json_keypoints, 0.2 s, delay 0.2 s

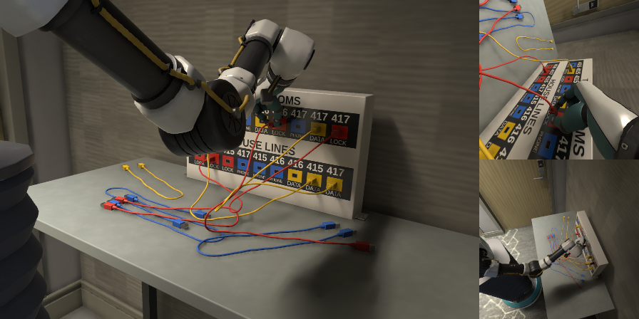R 679 -354 1068, 58 -25 -77, 40 91 1, 3, tips 20 32 125, 20 56 126, 7 45 63, -10 43 56, -22 42 51. Base. Camera -260 -454 1219, 95 18 -26, 19 -98 3
{"arm": {"points": [608.9, -323.8, 1160.7, 674.1, -364.6, 1067.9, 683.6, -343.3, 1068.1], "thumb": [20.0, 32.2, 124.6], "index": [19.9, 56.4, 125.9], "middle": [6.6, 44.7, 62.9], "ring": [-10.3, 42.9, 56.2], "little": [-22.0, 41.7, 51.2]}, "base": [0.0, 0.0, 0.000]}

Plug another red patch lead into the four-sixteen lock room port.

{"arm": {"points": [614.5, -325.4, 1160.2, 680.4, -365.7, 1067.8, 688.5, -347.4, 1067.8], "thumb": [20.9, 53.8, 117.3], "index": [18.9, 38.3, 118.5], "middle": [6.6, 44.7, 62.8], "ring": [-10.7, 42.4, 55.8], "little": [-21.4, 41.1, 51.2]}, "base": [0.2, -0.2, 0.000]}
